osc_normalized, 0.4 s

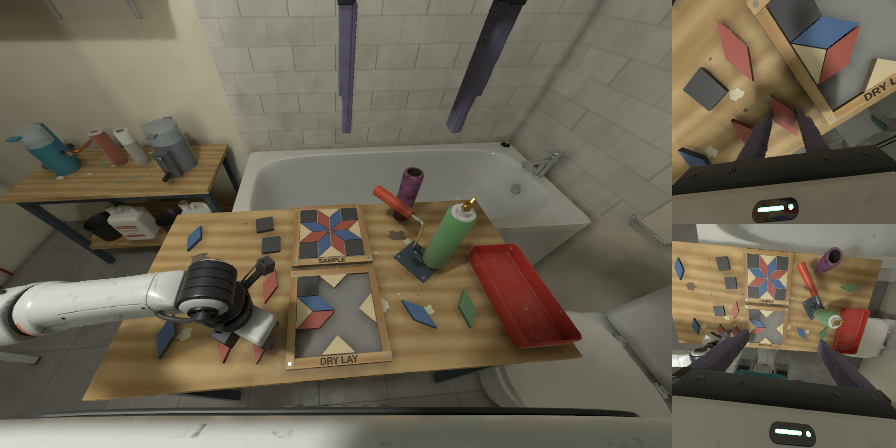R 432 -84 430, 0 0 -100, 0 -100 0, 128. L 274 168 22, 0 0 -100, -41 -91 0, 46. Base. Head 0 50. Camera 147 0 563, 64 0 -77, 0 -100 0

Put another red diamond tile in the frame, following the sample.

[0.000, 0.000, 0.000, 0.000, 0.000, 0.000, -1.00, 0.001, 0.001, -0.008, 0.000, 0.000, 0.000, 0.51, 0.000, 0.000, 0.000, 0.000, 0.000]
